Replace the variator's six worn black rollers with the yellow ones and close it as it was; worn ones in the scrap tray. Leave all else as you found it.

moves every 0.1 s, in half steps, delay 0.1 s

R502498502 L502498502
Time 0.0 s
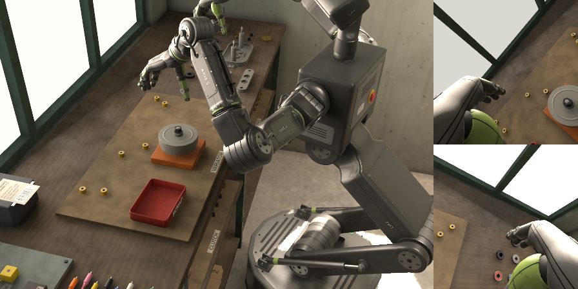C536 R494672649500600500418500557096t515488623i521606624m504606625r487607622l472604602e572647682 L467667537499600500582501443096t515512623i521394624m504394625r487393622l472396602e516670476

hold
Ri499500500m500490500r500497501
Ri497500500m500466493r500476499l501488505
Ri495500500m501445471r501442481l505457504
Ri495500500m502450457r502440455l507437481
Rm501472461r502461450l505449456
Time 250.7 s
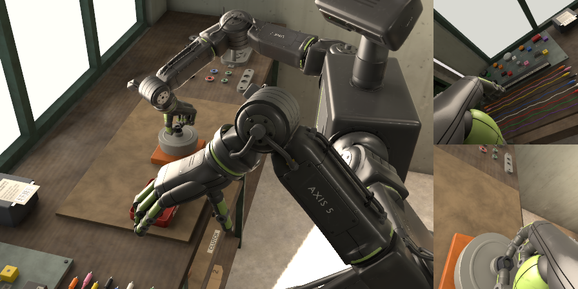C536 R470719563500600500561500579009t518530606i518563608m507545562r490543556l478542551e514645581 L486631381499600500599501486096t515512623i521394624m504394625r487393622l472396602e559632349

Rt499496500m500499506r500499504l501498503
Ri500503500m500500507r500498507l501498506
R504496502500488500500t500500499m500500506l500499504
R502498502500468500500m499500506r500500504
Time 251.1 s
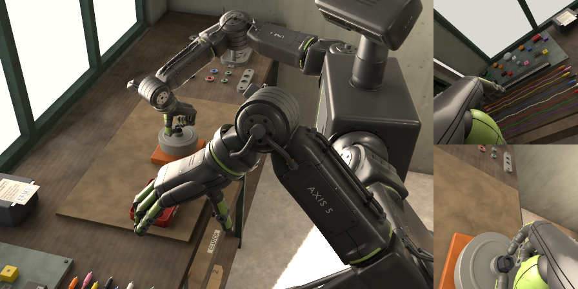C536 R470719563500600500560500580017t517525606i517569608m507544569r490541561l479540555e513645581 L486631381499600500599501486096t515512623i521394624m504394625r487393622l472396602e558633349

R502498504498438500500r500500502l500500502e514480518
R504498504498408500500r500500502
R504498504498392500500m500500501e539468541
R502500504500386500500r500500502l501500501
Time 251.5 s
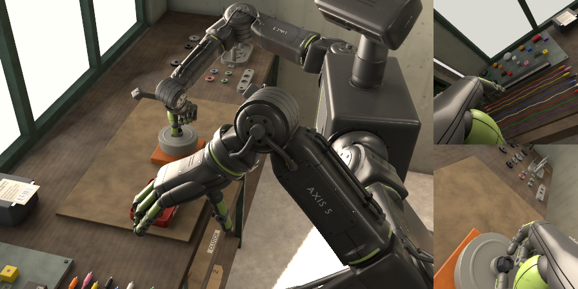C536 R470719563500600500510500599016t517525606i517569608m506544574r490541564l478540558e517641585 L486631381499600500599501486096t515512623i521394624m504394625r487393622l472396602e558633349

R502498504498384500500r500499501
R502498502498382500500r500499501l500500501e584506574
R500498502498384500500e594524572
R500498504498384500500
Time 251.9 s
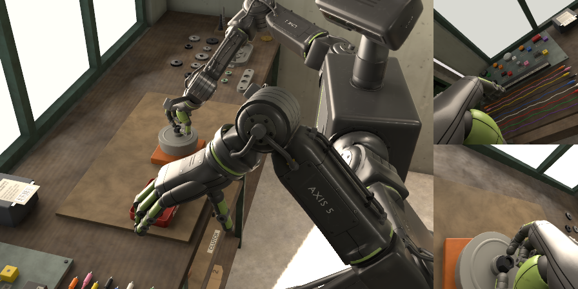C536 R470719564501600500430501571016t517525606i517569608m506544574r490540566l479540559e531638598 L486631381499600500599501486096t515512623i521394624m504394625r487393622l472396602e558633349

R500498504500394502500
R500496504498408502500
R500500504498416500500
R498498504498430500500
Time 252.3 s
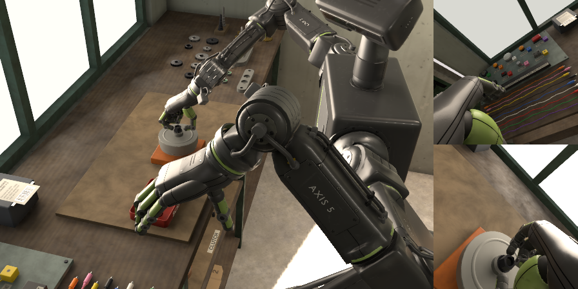C536 R470719564501600500400501503016t517525606i517569608m506544574r490540566l478540559e549641608 L486631381499600500599501486096t515512623i521394624m504394625r487393622l472396602e559632349

R498498504498442500500e506484500
R498498502498448500500
R498498502500450502500e498508500
R498500502500448502500e502530504
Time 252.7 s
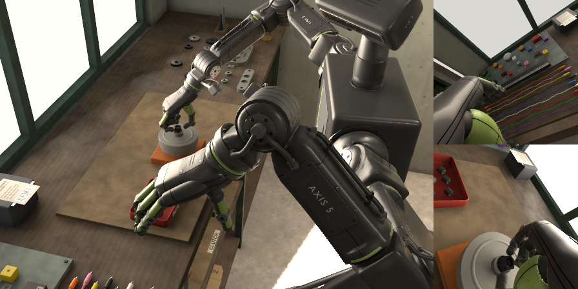C536 R470719564501600500409501460016t517525606i517569608m506544574r490540566l478540559e552639609 L486631381499600500599501486096t515512623i521394624m504394625r487393622l472396602e559632349

R500500502500444500500e500542504
R500498502500440500500e490548500
R502498500500436500500e484548494 Le498500500
R500498498500428500500e472552487
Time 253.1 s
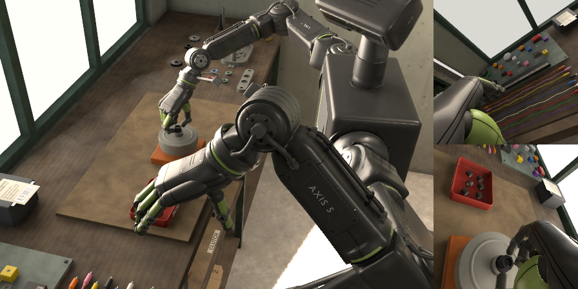C536 R469719565500600500433500426016t517525606i517569608m506544574r490540566l478540559e551647610 L486631381499600500599501486096t515512623i521394624m504394625r487393622l472396602e559632349

R500500498500408500500
R500500498498390500500
R500498496498384500500
R500496496500396500500t500505500i500495500
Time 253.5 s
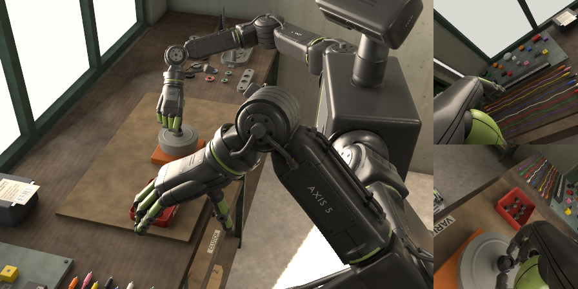C536 R469719564500600500498500400016t517525606i517569608m506544574r490540566l478540559e540656604 L486631381499600500599501486096t515512623i521394624m504394625r487393622l472396602e558633349

R500496498502420500500
R502496502502450500500i500495500e457494467
R502496502502478500500i501494500
Rt500501500
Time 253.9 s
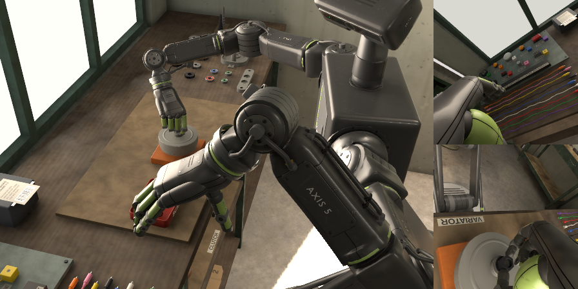C536 R469719563500600500548500412009t517530606i517564608m506544574r490540566l478540559e526657594 L486631381499600500599501486096t515512623i521394624m504394625r487393622l472396602e558633349

R502498502500500500500t500502500i501494500
R502500502500502500500t500503500i500500499
R502500504500510500500t500502499i500496498
R502500504500528500500t501505497i501492496m500500497r500500497l501500498
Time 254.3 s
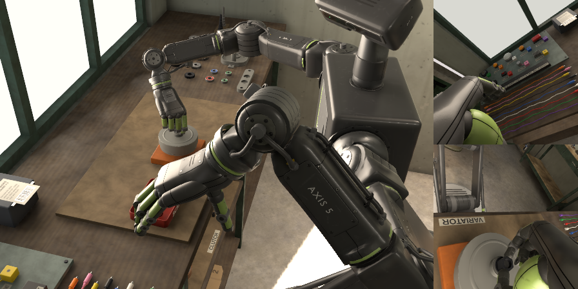C536 R469719563500600500547500412007t517531607i518562609m506544574r490540566l478540559e525657594 L486631381499600500599501486096t515512623i521394624m504394625r487393622l472396602e558633349

R502500504500556500500t501508495i502488494
R502498504502582502500i502489494m500500497r500500497l501501497
R502498506502602502500t501509496i502488494m500500497r500500497e583486556
R504498506500606502500m500500497r500500497l500500498
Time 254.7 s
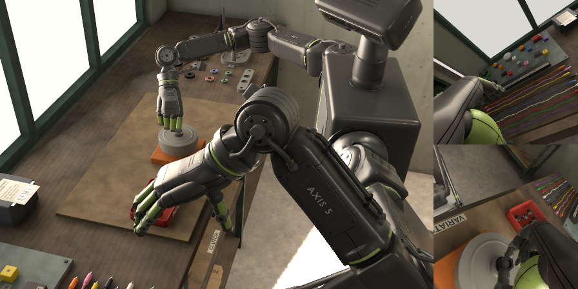C536 R469719564500600501502501400006t518531606i518561608m506544571r490540563l479540557e534657601 L486631381499600500599501486096t515512623i521394624m504394625r487393622l472396602e558633349

R504498506498598502500m500500497r500500497l500500498
R504500506500590500500e561474529
R506500504500582500500m500500497r500501497l500501498
R506500504500572502500
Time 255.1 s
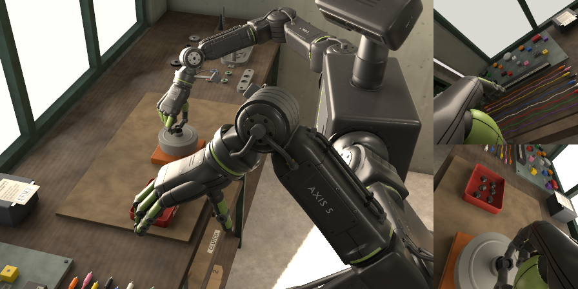C536 R469719564501600501436501423006t518532606i518561608m506544567r490540560l479540554e549653609 L486631381499600500599501486096t515512623i521394624m504394625r487393622l472396602e558633349

R506500502500566500500
R506500502500562500500m500501497r500501498l500501498e512486506
R506500502500562500500
R506500502500562500500
